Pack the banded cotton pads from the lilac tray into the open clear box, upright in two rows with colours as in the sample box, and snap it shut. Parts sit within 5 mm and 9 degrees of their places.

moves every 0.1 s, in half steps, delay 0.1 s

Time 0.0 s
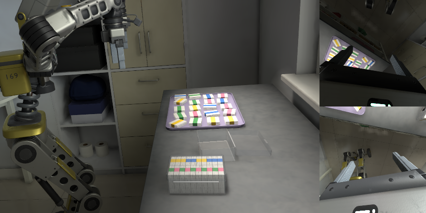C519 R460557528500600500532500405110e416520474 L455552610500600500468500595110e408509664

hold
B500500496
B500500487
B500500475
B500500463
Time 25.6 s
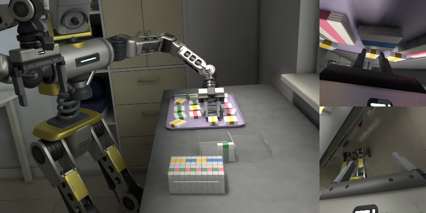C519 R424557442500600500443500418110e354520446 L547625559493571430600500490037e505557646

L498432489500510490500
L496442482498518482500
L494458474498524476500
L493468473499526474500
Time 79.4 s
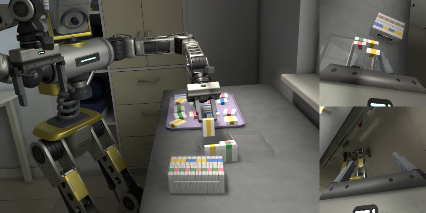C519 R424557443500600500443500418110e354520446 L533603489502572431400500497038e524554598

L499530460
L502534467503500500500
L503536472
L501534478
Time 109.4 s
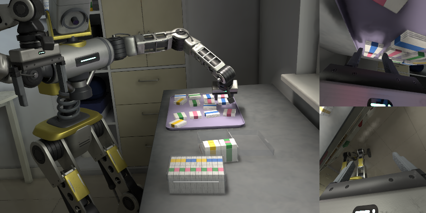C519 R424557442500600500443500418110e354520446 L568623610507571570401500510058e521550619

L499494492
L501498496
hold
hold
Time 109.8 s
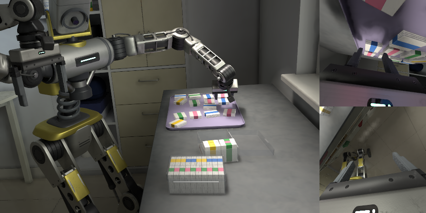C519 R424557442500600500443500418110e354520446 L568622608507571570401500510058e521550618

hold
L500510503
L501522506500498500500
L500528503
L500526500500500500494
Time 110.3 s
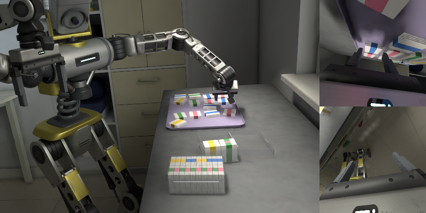C519 R424557442500600500443500418110e354520446 L568625609507571570400500510058e521552617

L500516500
L500510500
hold
hold
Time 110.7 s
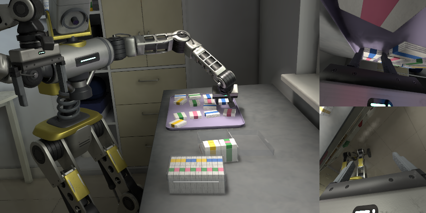C519 R424557442500600500443500418110e354520446 L568628609507571570400500510052e522553616

L500498500500500500485
hold
L500500500
hold
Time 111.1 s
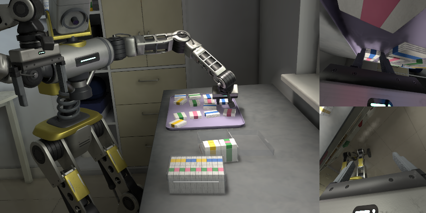C519 R424557442500600500443500418110e354520446 L568628609507571570400500510039e522553616

hold
L500488500
L500470497497500500500
L497446488494500501500
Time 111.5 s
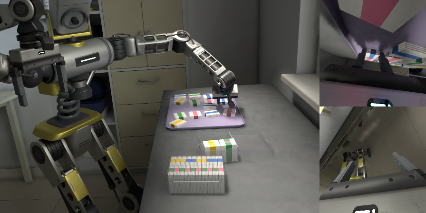C519 R424557442500600500443500418110e354520446 L568626609507571570400500510038e521552618

L490428476490498500500
L482428450480498500500
L475436425469498502500
L471442413464496502500
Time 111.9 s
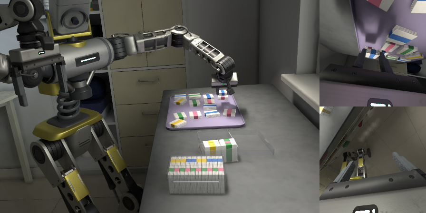C519 R424557443500600500443500418110e354520446 L565612601506579561400501509038e520545622

L472448409463496500500e496474502
L471456410462498502500
L469462409462498502500
L471472410462496502500
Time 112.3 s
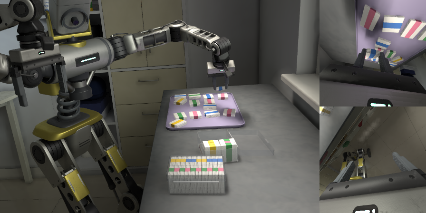C519 R424557442500600500443500418110e354520446 L558601581505593536400502507038e519541622

L472480409462496502500
L471486410462498502500
L471492410464498502500
L473496417466498500500
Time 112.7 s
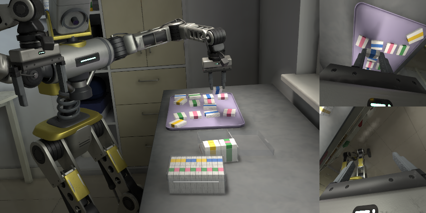C519 R424557442500600500443500418110e354520446 L553597563503599512400503504038e519541621

L474500420467498501500e501504498
L473502417464496502500e503502492
L473504411462498502500
L471504410462498502500
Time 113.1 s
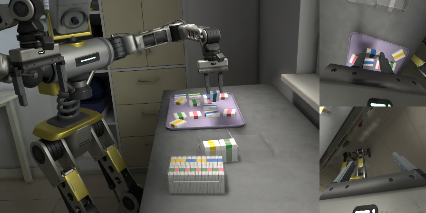C519 R424557442500600500443500418110e354520446 L546596542503598482400503501038e520543619

L471506410463498500500
L469506409463498500500
L469506409460496501500
L471508410460496501500
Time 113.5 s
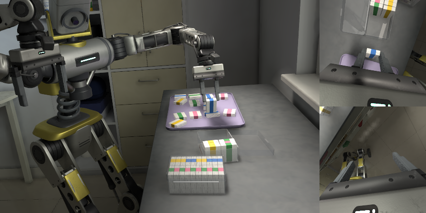C519 R424557442500600500443500418110e354520446 L539597522502589455400502498038e521547616

L473510411463498500500e507522476
L474510420467498501500e507518473
L479508436473498500500
L488506462483500500500
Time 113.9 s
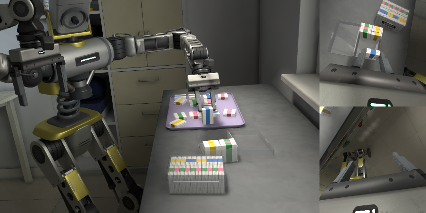C519 R424557442500600500443500418110e354520446 L533600504503575434400500496038e523552611

L496502482490500500500
L499500494
hold
hold
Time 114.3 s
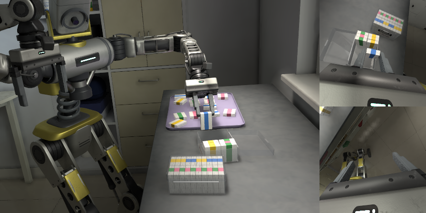C519 R424557442500600500443500418110e354520446 L532600500503570429400499496038e523553610

hold
L503506490
L504514478501500498500
L501526464
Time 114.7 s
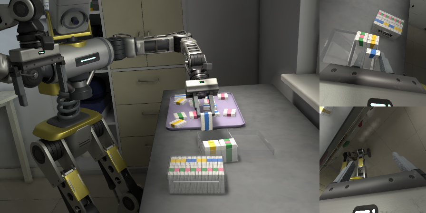C519 R424557443500600500443500418110e354520446 L533601498503570429400500496038e523553609

L502534457503500500500
L501540461
L501542468
L502544477
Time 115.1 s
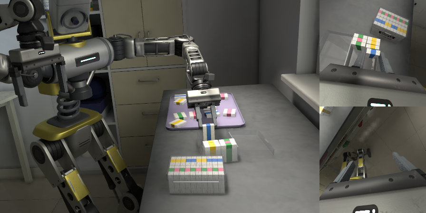C519 R424557442500600500443500418110e354520446 L533610489503571430400500496038e524557598

L502542480
L501530486
L500516493
L502506497
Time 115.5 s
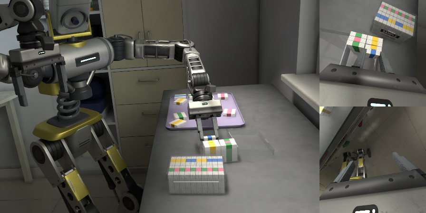C519 R424557442500600500443500418110e354520446 L533616486503571430400500496038e524561594

hold
hold
hold
L500498500500500500518
hold
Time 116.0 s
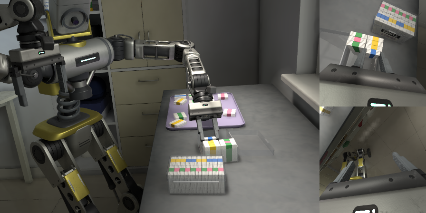C519 R424557442500600500443500418110e354520446 L533617486503571430400500496038e524561594

hold
hold
L500494500
L500482500
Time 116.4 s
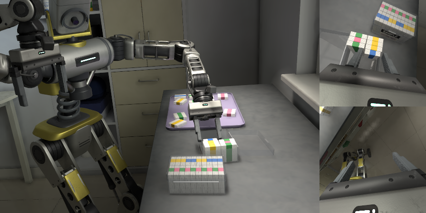C519 R424557442500600500443500418110e354520446 L533616486503571430400500496056e524561594

L499470509504500501500
L499458526514500501500e503460512
L499460546524500500500e503452512
L497474559532502501500e503458517
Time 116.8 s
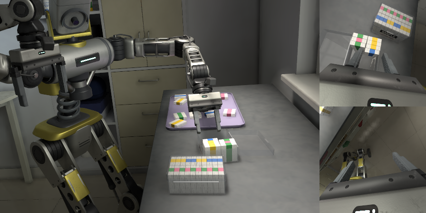C519 R424557442500600500443500418110e354520446 L533608491503578437400501496056e524553596

L498486568536502501500
L497488569536500501500
L497490569536500501500
L498492568536500501500
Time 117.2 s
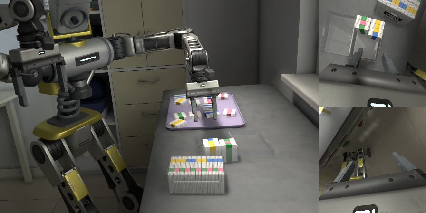C519 R424557442500600500443500418110e354520445 L532605506502592460400501497056e524546599

L498492568536500501500
L497494569538502502500
L498498568538502502500
L498498565536500501500
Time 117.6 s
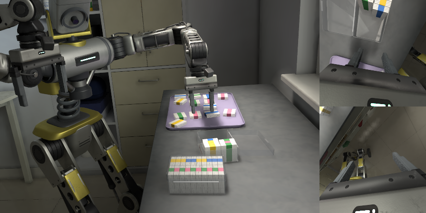C519 R424557442500600500443500418110e354520445 L532604521501599487400500498056e524542600

L498500565534500500500
L498502565534500500500
L498506565536500501500e497486493
L498510565536502501500e497486493
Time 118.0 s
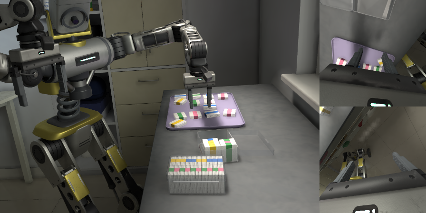C519 R424557443500600500443500418110e354520445 L531604534500600510400501498056e523540600

L498512568536502501500
L497516569536500501500
L497520569537500500500
L497524569537500500500
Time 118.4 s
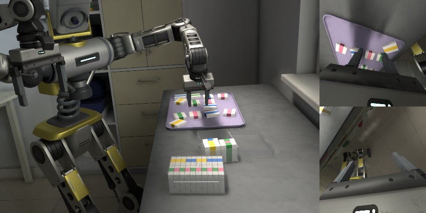C519 R424557442500600500443500418110e354520446 L531607549500593536400500498056e523538599

L498526568536500501500
L498530568536502501500
L497528562533502502500
L498526555529500501500
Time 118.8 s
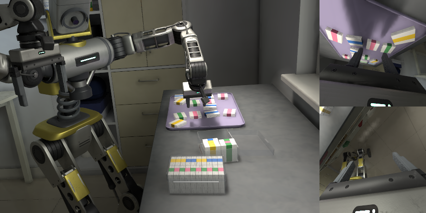C519 R424557442500600500443500418110e354520446 L530614566500578563400500499056e524542597

L498520540522500501500
L499510522513500499500
L500504507
hold
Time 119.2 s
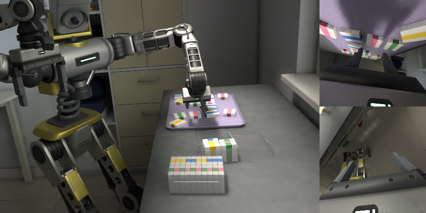C519 R424557442500600500443500418110e354520446 L530617571500571571400500499056e524544596

hold
hold
L501508498
L502516501
L502530501
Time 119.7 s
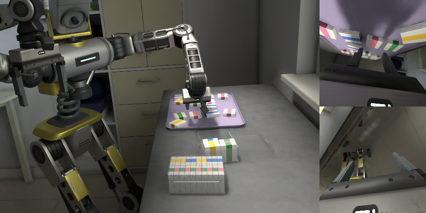C519 R424557442500600500443500418110e354520446 L530618571500571571400500499056e524545596

L500538500
L500540500
L502534501499500502496
L500522500
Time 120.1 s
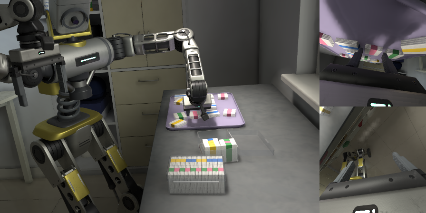C519 R424557442500600500443500418110e354520446 L530627572499571571400500499052e524550594

L498512499500500500500
hold
hold
L502498501500500500485
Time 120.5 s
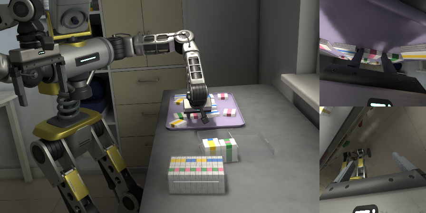C519 R424557442500600500443500418110e354520446 L530628571499571571400500499052e524551593

hold
L500500500
hold
hold
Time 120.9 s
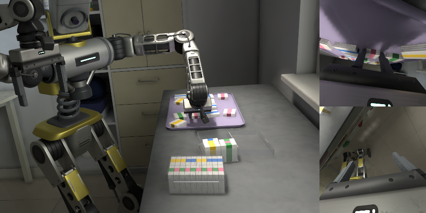C519 R424557442500600500443500418110e354520446 L530628571499571571400500499038e524551593

L500488500
L501472498
L501446491496500499500e498464516
L503428482488500499500e497454518
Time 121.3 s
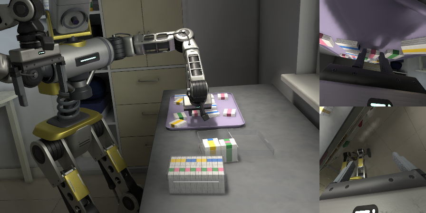C519 R424557442500600500443500418110e354520446 L531622571499572570400500499038e524547595

L507426466478500499500
L511434451468500499500
L512442442463498500500
L513448441463498500500
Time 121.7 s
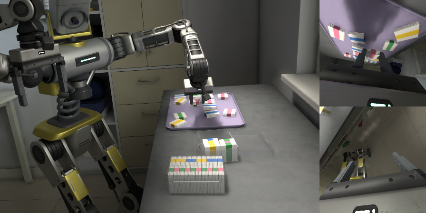C519 R424557442500600500443500418110e354520446 L532608563500583555400500499038e523540599

L512458442464500499500
L512464442464500499500
L512472442463498500500
L514480443461498499500
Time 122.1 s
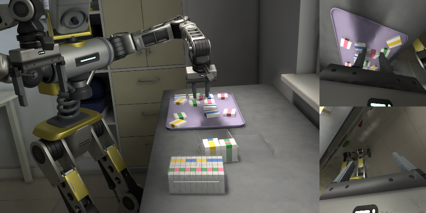C519 R424557442500600500443500418110e354520446 L535598548500596527400500498038e522536604

L514488443462500498500
L512492442464500499500
L512496442466500500500
L511500447466500500500
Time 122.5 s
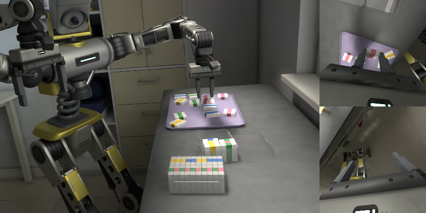C519 R424557442500600500443500418110e354520446 L538596535500600499400500498038e522538606

L511502447464498499500
L512504442464498499500
L513504441464500499500e500514510
L512506442462500498500
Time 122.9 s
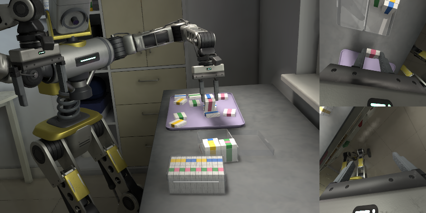C519 R424557442500600500443500418110e354520446 L541597523501596472400500497038e523541608

L512506442461498499500
L512508442461498499500
L512508442462500498500
L511510444464500499500
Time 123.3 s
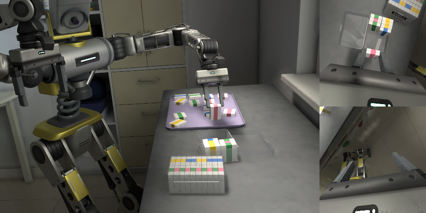C519 R424557442500600500443500418110e354520446 L543599510502584446400500496038e523547609

L510508448466500500500
L510508455471500499500
L507504473481498499500
L502502487
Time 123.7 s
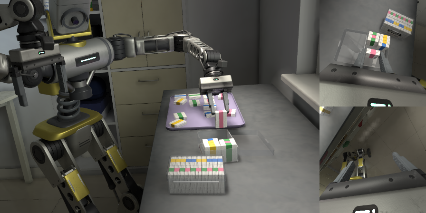C519 R424557442500600500443500418110e354520446 L545600501503572431400500496038e523552608

L501500496497500500500
hold
hold
hold
L499504492
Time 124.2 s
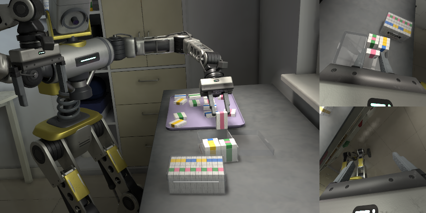C519 R424557442500600500443500418110e354520446 L545600500503571429400500496038e523554608

L500510483
L501520468
L500526458
L500532458
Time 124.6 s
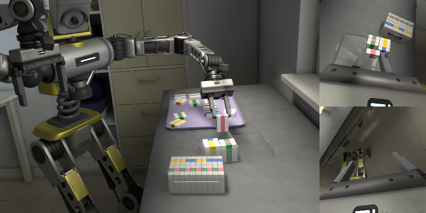C519 R424557443500600500443500418110e354520446 L546602496503571429400500496038e524555604

L502534467
L501536474
L501536478
L501524486500500497500
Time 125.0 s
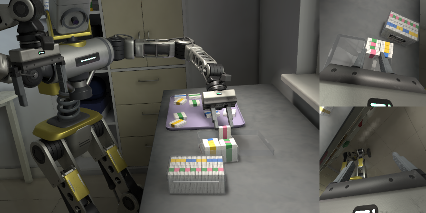C519 R424557442500600500443500418110e354520446 L546611488503571429400500496038e524560594

L500512493
L501504496500500500500
hold
hold
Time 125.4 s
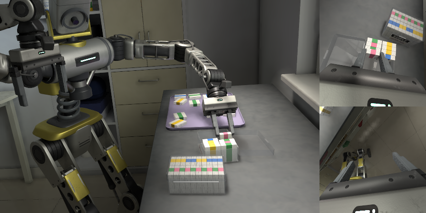C519 R424557442500600500443500418110e354520446 L546613486503571429400500496038e524561593

hold
L500498500500500500520
hold
hold
hold
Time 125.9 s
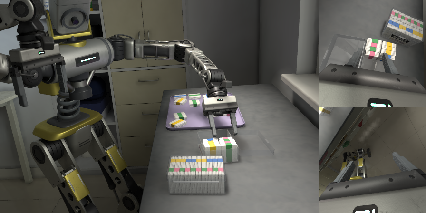C519 R424557442500600500443500418110e354520446 L546613486503571429400500496058e524560593

L502494501
L502484501
L496470509504500501500
L489460526514500501500e505454511
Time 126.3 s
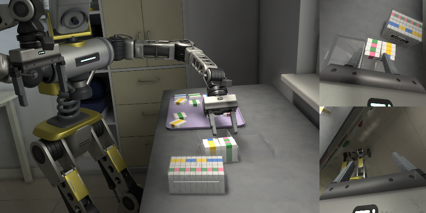C519 R424557442500600500443500418110e354520446 L546611486503571430400500496058e524558594

L483466544523500502500
L480480559532498503500
L475492566536498504500
L475496569536498504500
